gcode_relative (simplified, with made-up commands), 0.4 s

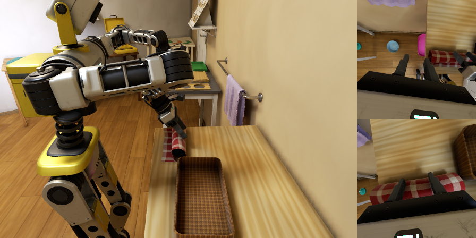R 392 47 74, 57 -4 -82, -7 -100 0, 59. L 387 279 199, 37 -9 -93, -24 -97 0, 40. Base. Camera 304 -754 553, 8 88 -47, 100 -9 -1

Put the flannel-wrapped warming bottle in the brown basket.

T1 G91 G1 X-22.4 Y1.8 Z35.3 A0.9 B1.2 C-3.5 S73.7
